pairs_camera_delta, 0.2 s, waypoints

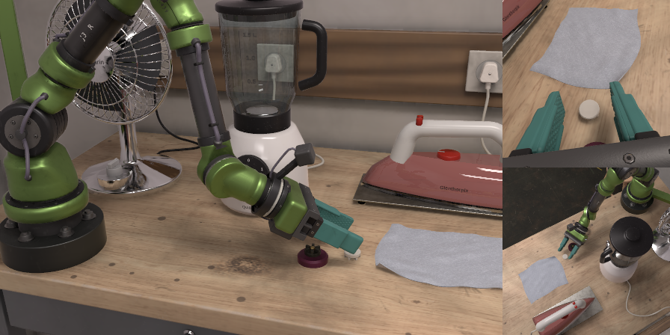R 148 101 921, 87 43 25, 8 38 -92, 52. Camera 496, -3 -92 -38

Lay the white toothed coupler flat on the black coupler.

position x=+4 y=+13 z=+7 rotation rx=-0.1 ry=+0.0 rz=+0.1
